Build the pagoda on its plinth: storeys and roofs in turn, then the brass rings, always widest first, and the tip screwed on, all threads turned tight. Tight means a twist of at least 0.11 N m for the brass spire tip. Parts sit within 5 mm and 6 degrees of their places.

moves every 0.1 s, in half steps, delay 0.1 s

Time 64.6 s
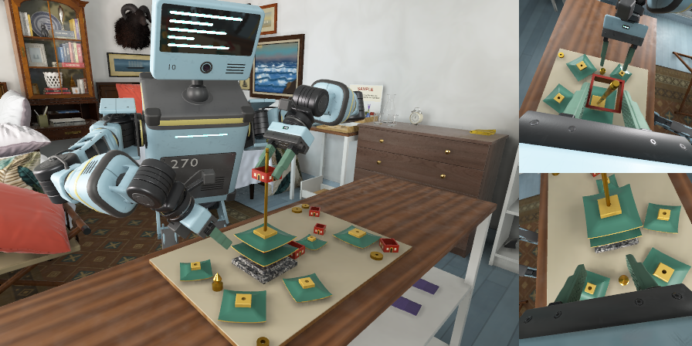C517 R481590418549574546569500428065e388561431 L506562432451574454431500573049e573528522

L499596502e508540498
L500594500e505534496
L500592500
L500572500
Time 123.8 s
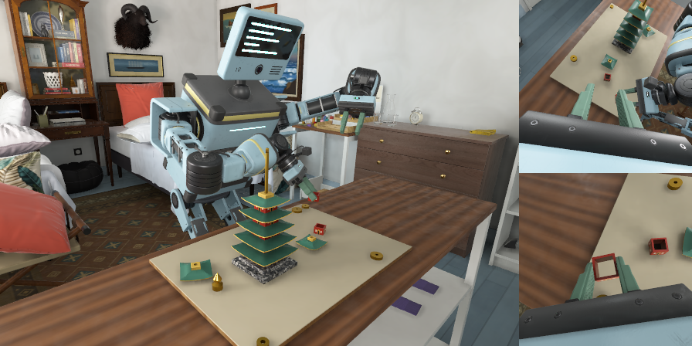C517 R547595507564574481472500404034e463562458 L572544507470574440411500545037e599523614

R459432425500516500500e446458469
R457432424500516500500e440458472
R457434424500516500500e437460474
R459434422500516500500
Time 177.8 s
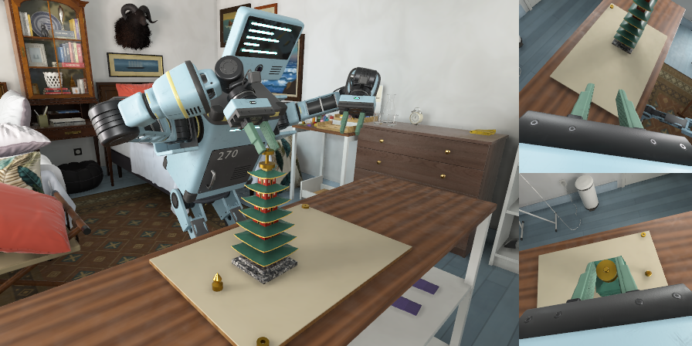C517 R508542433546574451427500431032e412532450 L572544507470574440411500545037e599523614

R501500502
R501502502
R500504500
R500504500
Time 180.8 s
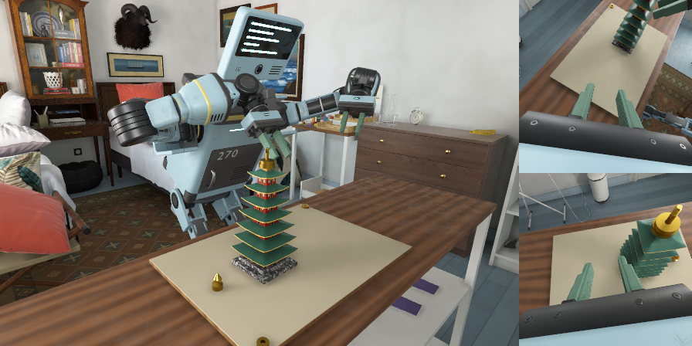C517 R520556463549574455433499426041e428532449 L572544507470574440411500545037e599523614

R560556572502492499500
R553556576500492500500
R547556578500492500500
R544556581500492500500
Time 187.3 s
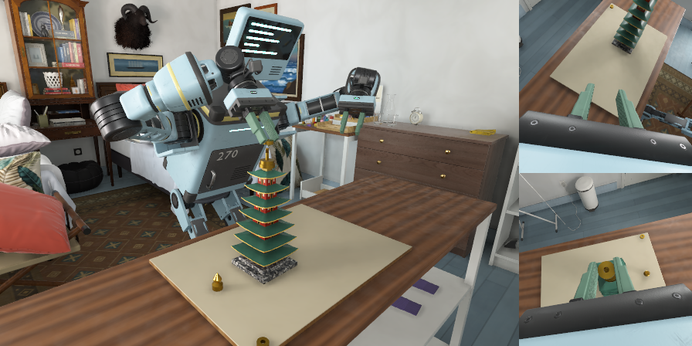C517 R508538433545575451427499431026e413529451 L572544507470574440411500545037e599523614

hold
hold
hold
R502508499
R502514499
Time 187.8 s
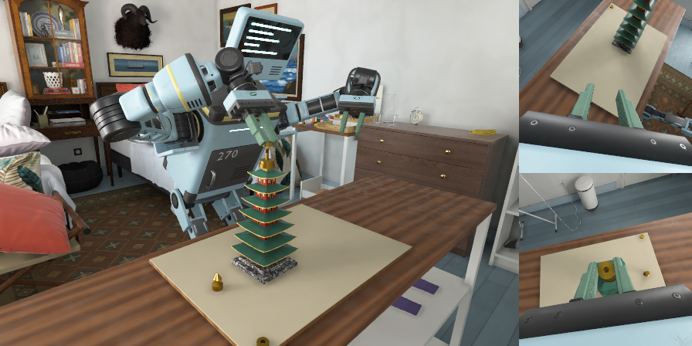C517 R508538433545574451427499431026e413529451 L572544507470574440411500545037e599523614

R502516499
R500516500
R500518500
R500516500
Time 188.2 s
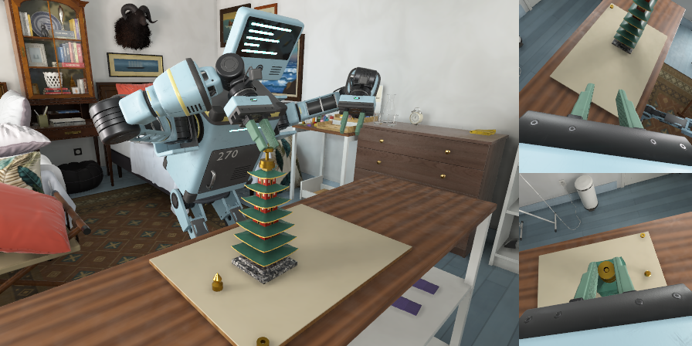C517 R509542433545574451427499431026e413531450 L572544507470574440411500545037e599523614

R500508500
hold
hold
R500512500
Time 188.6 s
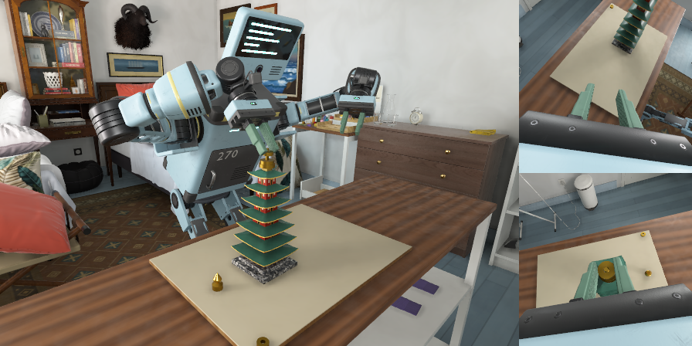C517 R509543433545575451427499431026e412531450 L572544507470574440411500545037e599523614

R500522500
R500518500
hold
hold
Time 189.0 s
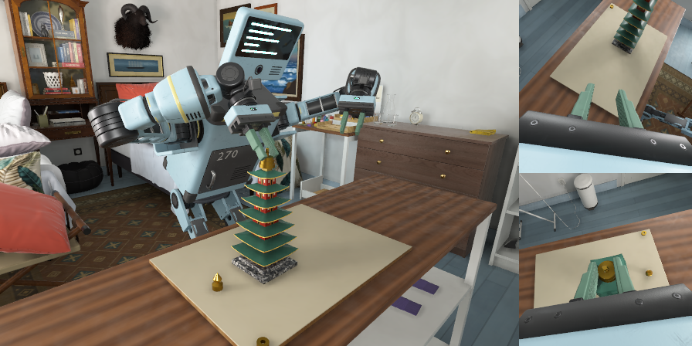C517 R509546433546574451427500431026e412533450 L572544507470574440411500545037e599523614

R500500500500500500512
hold
hold
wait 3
R487486513
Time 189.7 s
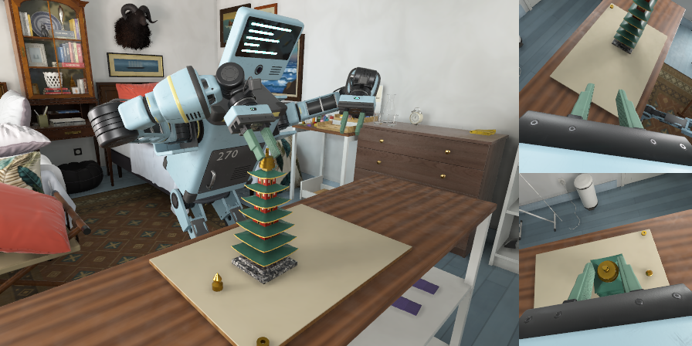C517 R509546433546574451427500431038e412533450 L572544507470574440411500545037e599523614

R473470527500500500497
R461458535
R455462530
R451494497
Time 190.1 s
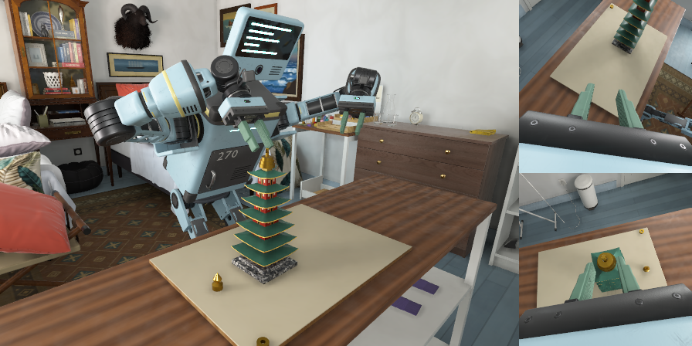C517 R502540439546574451427499431035e407530452 L572544507470574440411500545037e599523614

R450530456e436520514
R458554431e441532513
R470560423e456534510
R482566422
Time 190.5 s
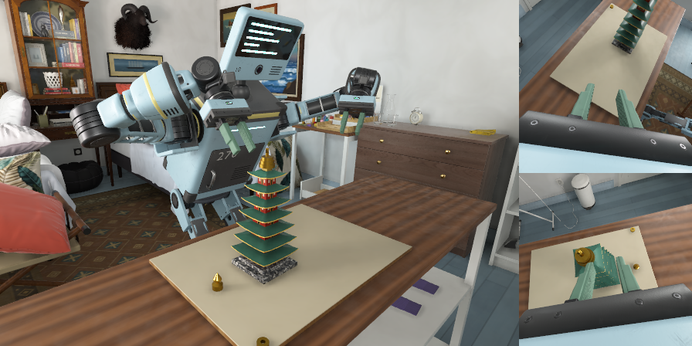C517 R493546429546574451427500431035e395536454 L572544507470574440411500545037e599523614

R492566421500498500500
R500568422
R507568421
R517566423
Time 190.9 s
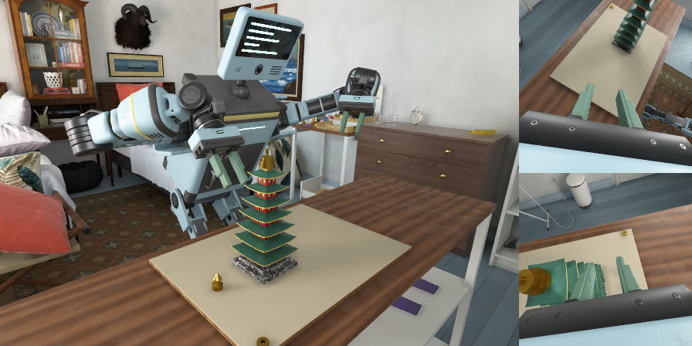C517 R492561412546574452428500431035e394542454 L572544507470574440411500545037e599523614

R523566424
R527566426
R527566426
R528566427500498500500e548514486
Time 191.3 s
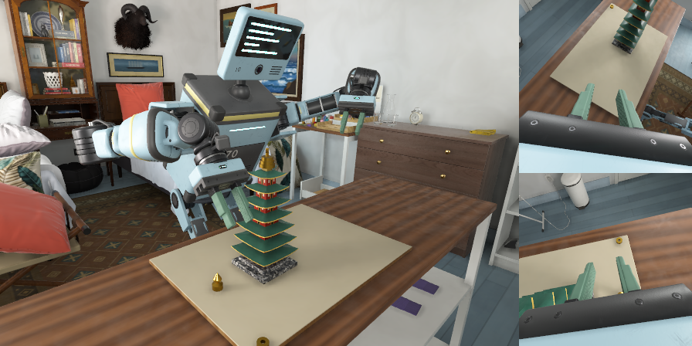C517 R497575395546574452428500431035e402547451 L572544507470574440411500545037e599523614

R530566426
R530564426
R529566429
R527568436500500500500
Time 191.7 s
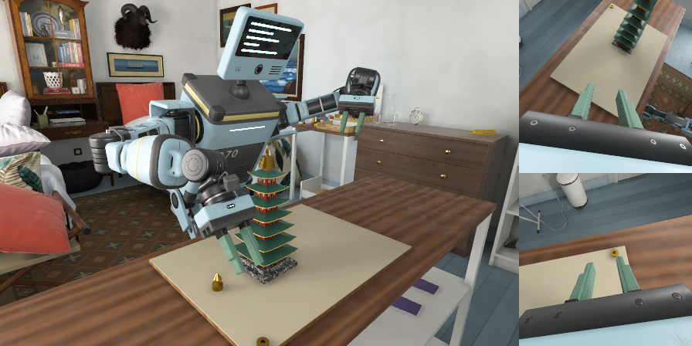C517 R502590378547574452428500430035e415551449 L572544507470574440411500545037e599523614

R523570447
R516564466
R510550484
R505528496
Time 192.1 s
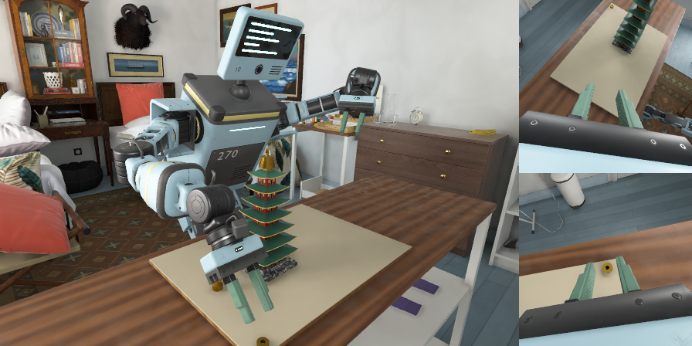C517 R506604368546575452428500430035e426558448 L572544507470574440411500545037e599523614

hold
hold
hold
hold
R509514495
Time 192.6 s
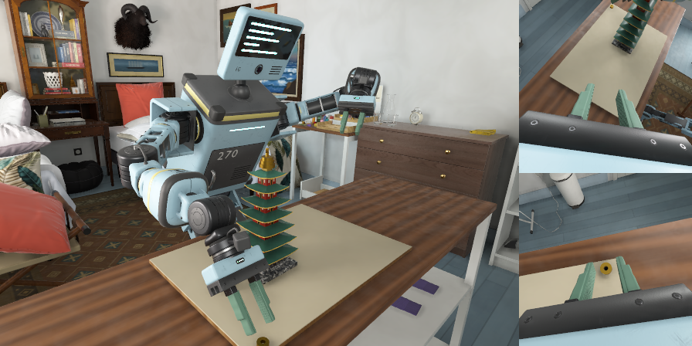C517 R507606368547574452428500430035e426558449 L572544507470574440411500545037e599523614

R515530493500498500500
R513540497
R504538499
R500524500
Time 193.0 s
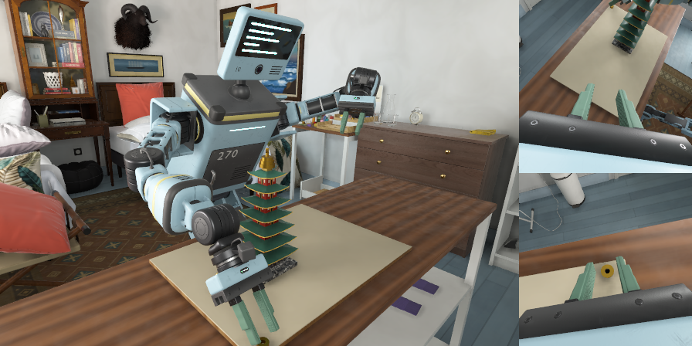C517 R509612367547574452429500430035e430562449 L572544507470574440411500545037e599523614

hold
R500500500
R500500500500500500493
hold
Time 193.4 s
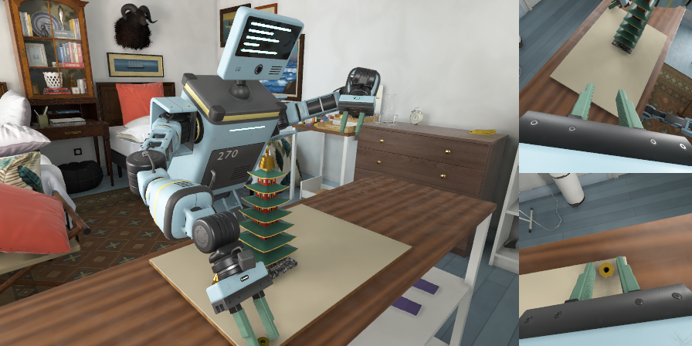C517 R509614367547574452429500430034e431562449 L572544507470574440411500545037e599523614

R500500500500500500493
hold
R500500500500500500493
hold
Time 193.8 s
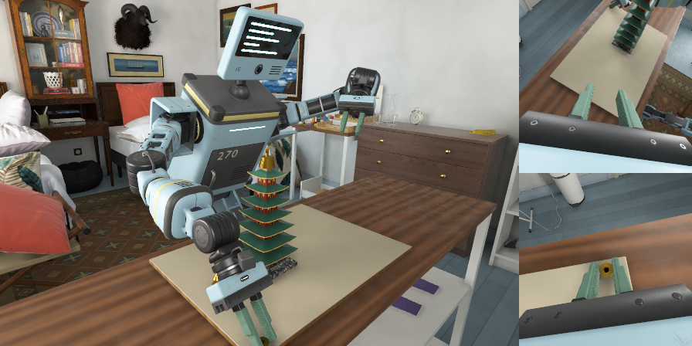C517 R509614367547574452429500430021e430562449 L572544507470574440411500545037e599523614

hold
hold
R500474500500500500493
R501446502
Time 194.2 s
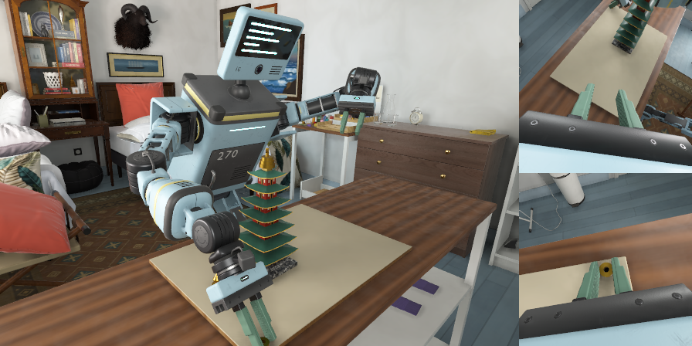C517 R509612367547574452429500430021e430562449 L572544507470574440411500545037e599523614

R500418510
R500404526
R500402541500502500500
R499408552e455450499
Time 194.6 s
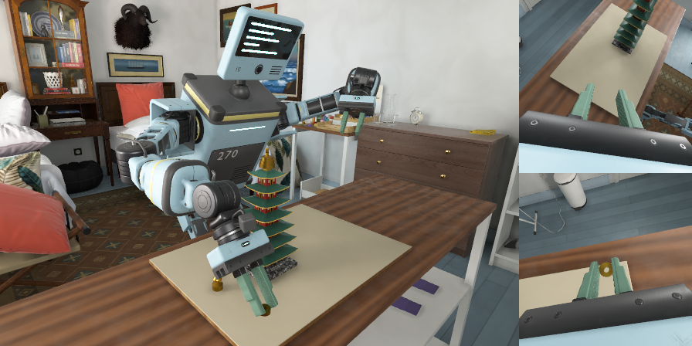C517 R509591374547574452428500430021e423553448 L572544507470574440411500545037e599523614

R500410560e457452502
R500412562e464466504
R501412561e474466503
R501414561
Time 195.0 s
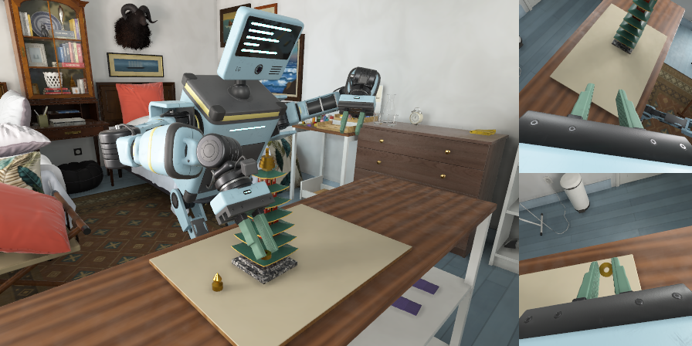C517 R509574386547574452428500430021e415544449 L572544507470574440411500545037e599523614

R501412561500502500500
R501410561
R503412563
R501414564
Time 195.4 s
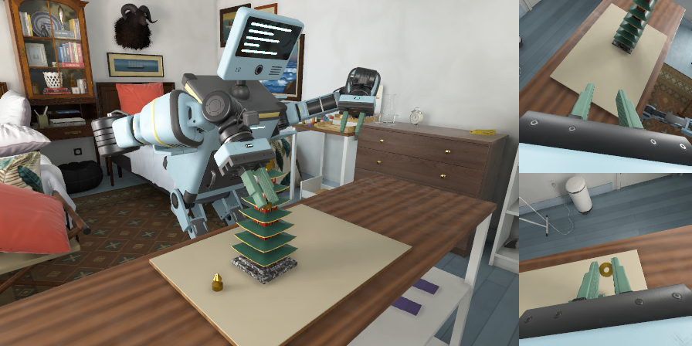C517 R508555400546574451428500431021e413537449 L572544507470574440411500545037e599523614

R501418567
R502420571
R503428578e505464506
R501440585502502499500e504462507
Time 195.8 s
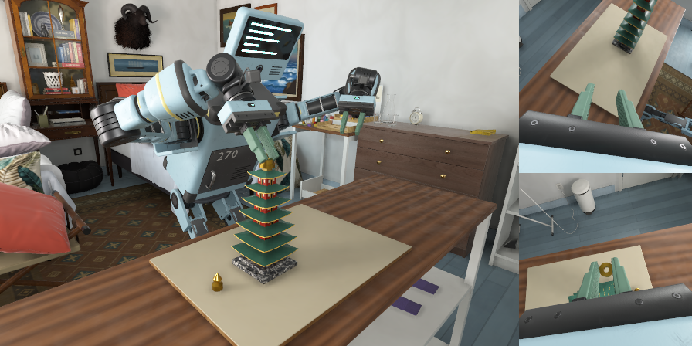C517 R509538416546574451428500431021e413530451 L572544507470574440411500545037e599523614

R500462588
R501488582
R500516557
R500532526
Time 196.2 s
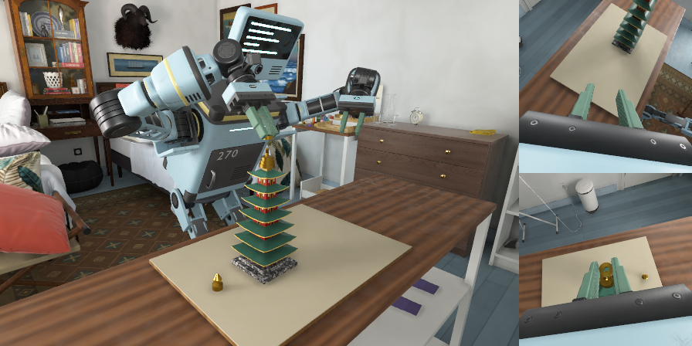C517 R508534432546574451427500431021e413527451 L572544507470574440411500545037e599523614

R501526507
hold
R500502500
hold
hold
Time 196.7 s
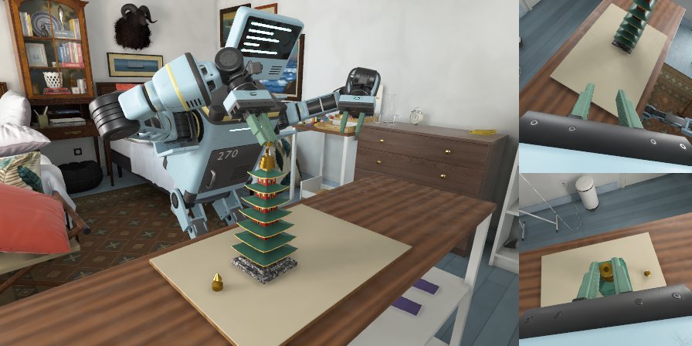C517 R508538433546574452427500431021e413528451 L572544507470574440411500545037e599523614

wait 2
R499506498
R499514498
R500518500
R500516500
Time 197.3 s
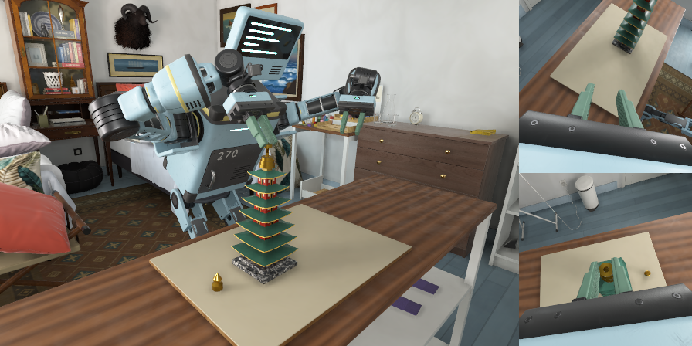C517 R508540433546575452427500431021e412529451 L572544507470574440411500545037e599523614

R500514500
R500514500
R500510500
hold
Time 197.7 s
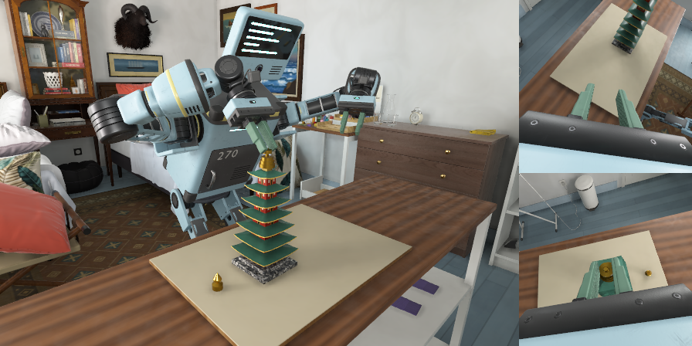C517 R508543433546574452427500431021e411531451 L572544507470574440411500545037e599523614

hold
hold
R500504500
R500506500
R500506500
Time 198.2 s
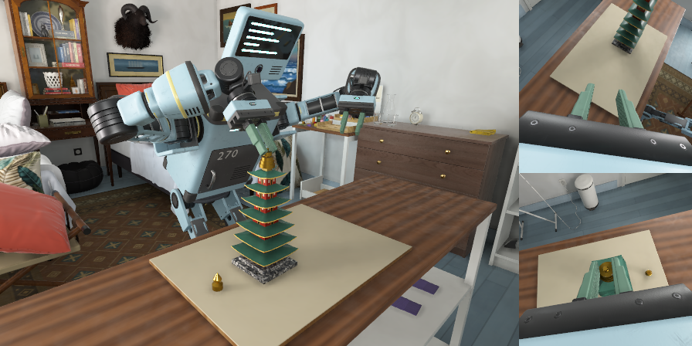C517 R508544433546575452427500431021e411531451 L572544507470574440411500545037e599523614

hold
hold
R500500500500500500513
hold
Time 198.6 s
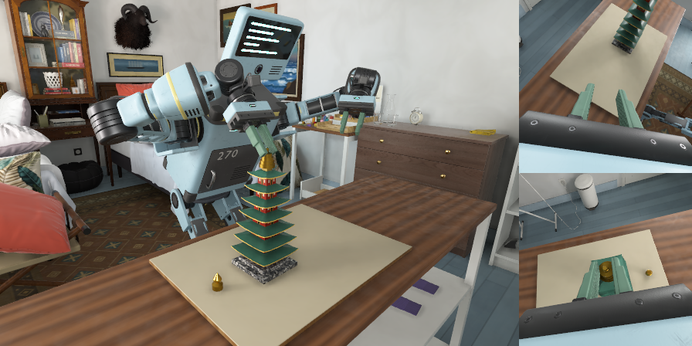C517 R508544433546575452427500431021e411531451 L572544507470574440411500545037e599523614

hold
hold
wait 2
R489486512
R475470526
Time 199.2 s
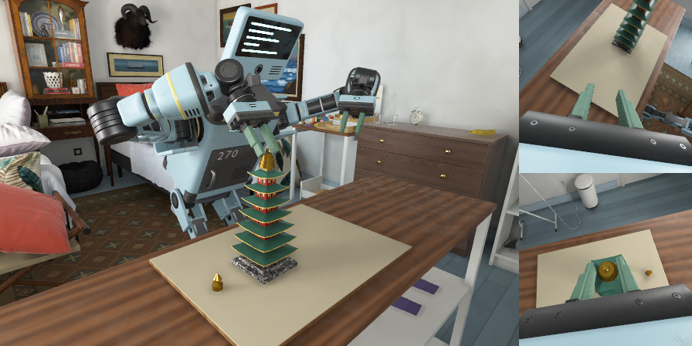C517 R508544433546575452427500431034e411531451 L572544507470574440411500545037e599523614

R463460536
R457466536500500500503e468482511
R448500519
R441540497
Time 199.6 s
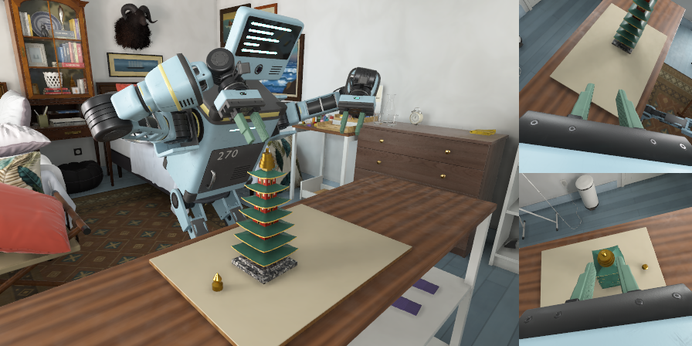C517 R500537440546574451427500431037e403529453 L572544507470574440411500545037e599523614

R439566480
R446578469
R452582464498498501500
R460584461
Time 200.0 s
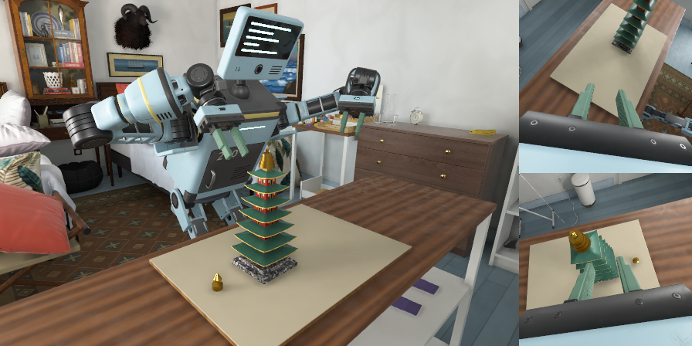C517 R487552436546574452427500431037e388538457 L572544507470574440411500545037e599523614

R466584456
R473584452
R481584448
R488582445500498500500
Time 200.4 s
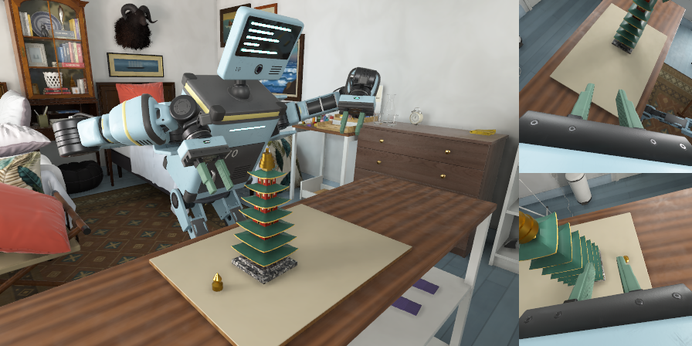C517 R481570426546574451428500431037e379545462 L572544507470574440411500545037e599523614

R496580441
R500580440
R505580446
R507576458e517510489
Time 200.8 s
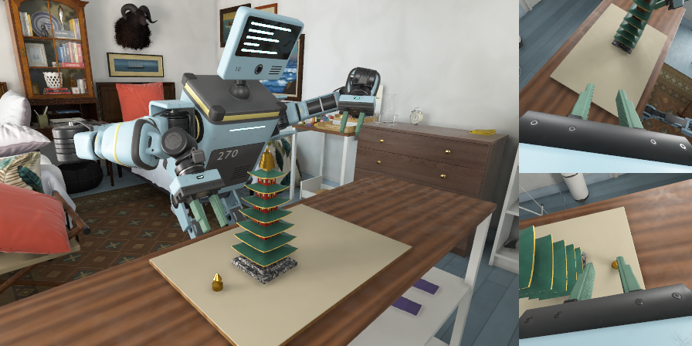C517 R480590412547574452428500430037e381549461 L572544507470574440411500545037e599523614

R504566473500500500500e514506491
R503550487
R500528497
hold
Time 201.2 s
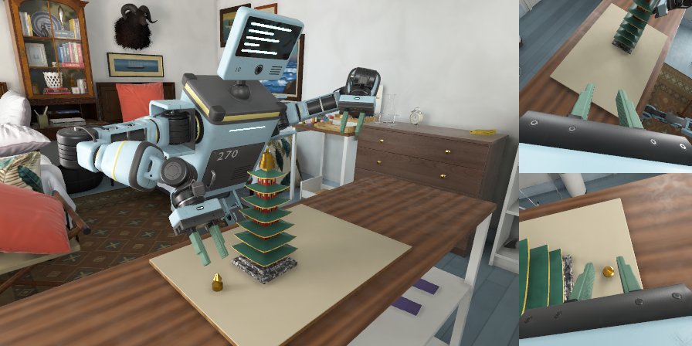C517 R481601408547574452428500430037e383550460 L572544507470574440411500545037e599523614

hold
hold
R500500500
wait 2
R506516498
R512534495
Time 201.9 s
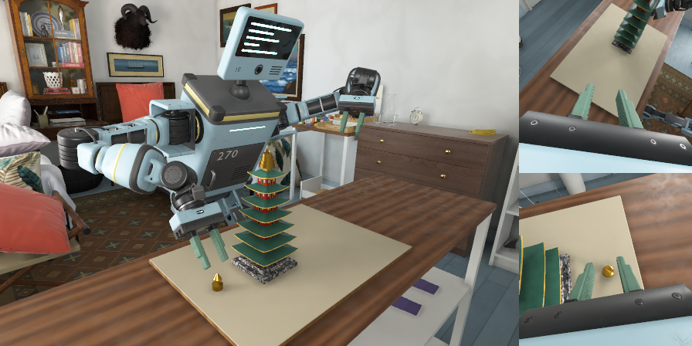C517 R481601408547574452428500430037e383550459 L572544507470574440411500545037e599523614

R509546495
R504548499
R498546501
R498538501
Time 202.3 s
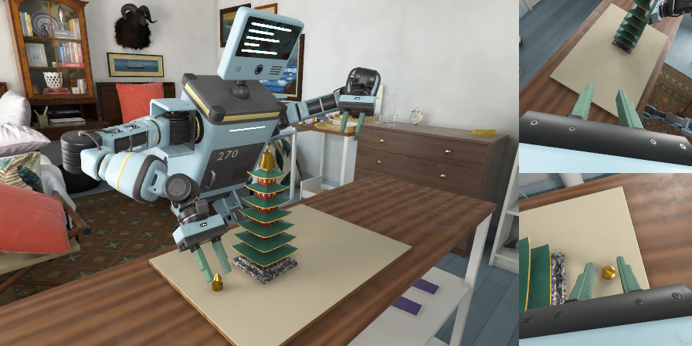C517 R483611407547574452428500430037e386553458 L572544507470574440411500545037e599523614

R500524500
R501508502500498500500
R500500500
R500500500500500500493
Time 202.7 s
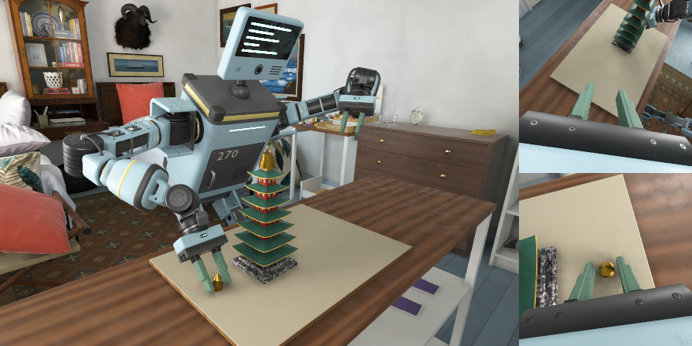C517 R483615407547574452429500430037e386554458 L572544507470574440411500545037e599523614

hold
R500500500500500500493
hold
R500500500500500500493
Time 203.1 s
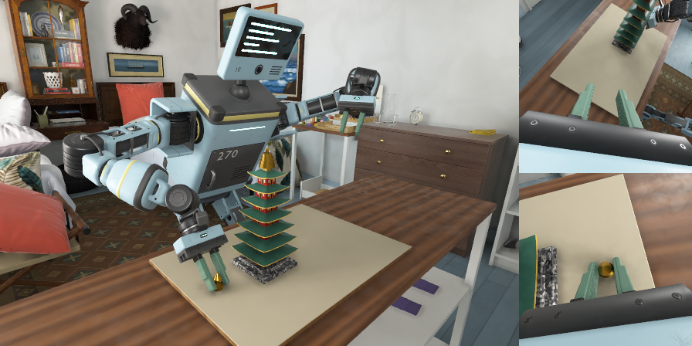C517 R483615407547574452429500430025e386554458 L572544507470574440411500545037e599523614

hold
R500500500500500500493
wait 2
R500474500
R500446500
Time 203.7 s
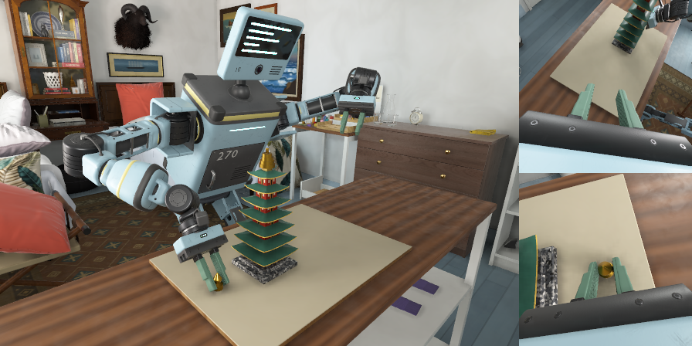C517 R483613407547574452429500430024e386554458 L572544507470574440411500545037e599523614

R505418503
R508402506e496472501
R512396511
R516396516
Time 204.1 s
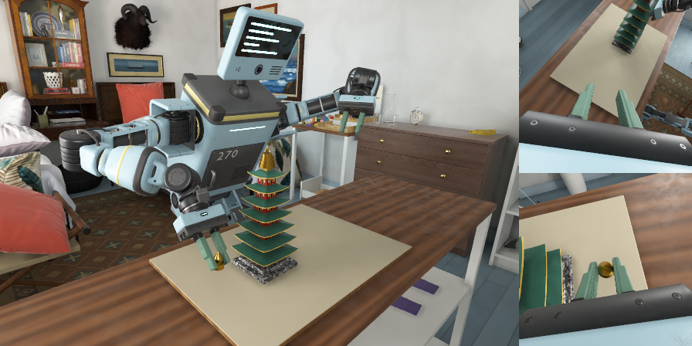C517 R484593408547574452429500430024e384548459 L572544507470574440411500545037e599523614

R520398517501502502500
R520396517
R520396517
R521398519e525468490 Le500500500
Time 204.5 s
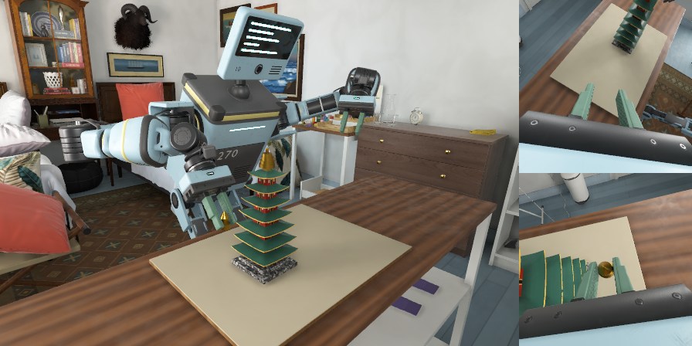C517 R488574412546575452428500430024e388544457 L572544507470574440411500545037e599523614

R521398519e529466489
R522398521e532466489
R528402524e539464488
R531404529499502498500e544458490
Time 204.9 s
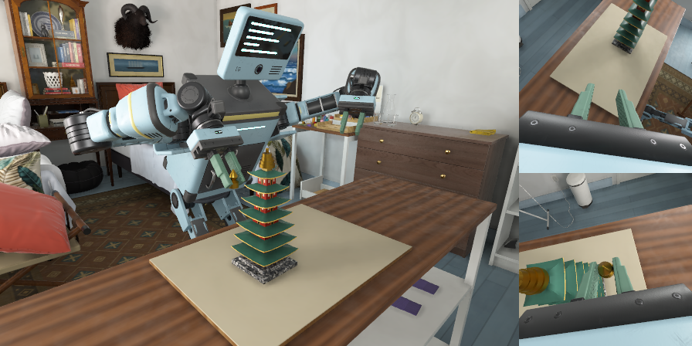C517 R492551417546575452428500430024e396536454 L572544507470574440411500545037e599523614

R540412539
R550424547
R557454554
R557486556500502500500
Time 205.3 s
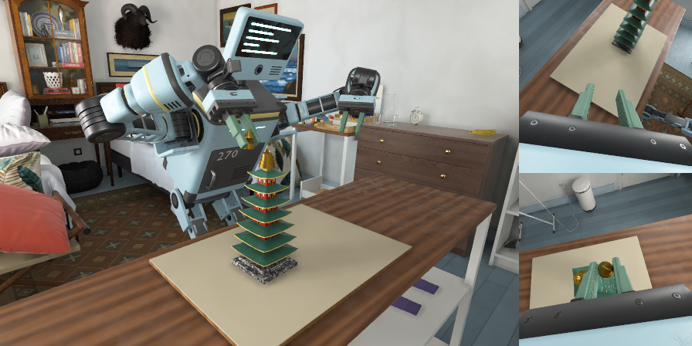C517 R501534426546574451428500431024e408527452 L572544507470574440411500545037e599523614

R539516538
R518532519
R504524505
hold
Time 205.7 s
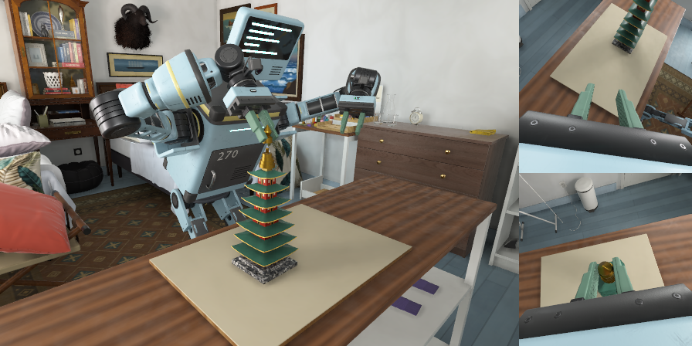C517 R508537433546574451427499431024e413528451 L572544507470574440411500545037e599523614

hold
R500500500
hold
hold
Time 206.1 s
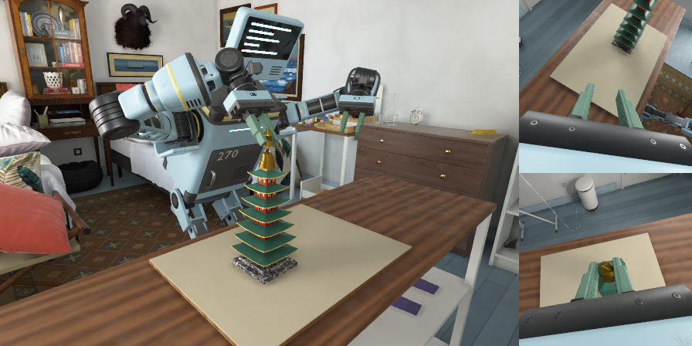C517 R508538433546574451427500431024e413528451 L572544507470574440411500545037e599523614

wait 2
R500504500
R500510500
R500512500
R500512500
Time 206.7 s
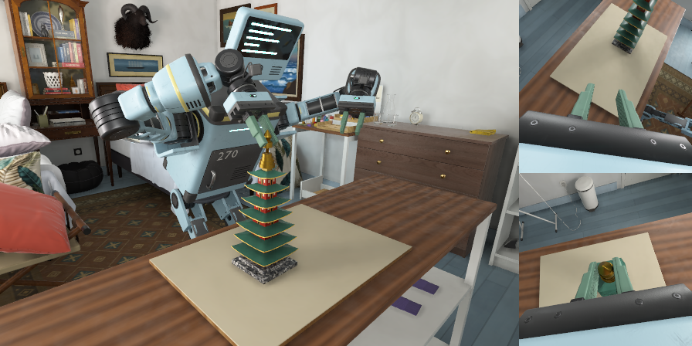C517 R508539433546574451427500431024e412529451 L572544507470574440411500545037e599523614

hold
hold
R500502500500506500500e504490502
R500502500500514500500
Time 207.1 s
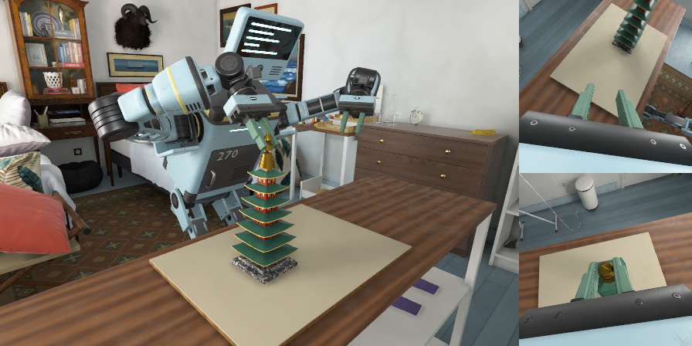C517 R508540433546574451427500432024e412528451 L572544507470574440411500545037e599523614

R500502500500522500500
R497502500500526500500
R497502500500526500500
R498502501502526499500
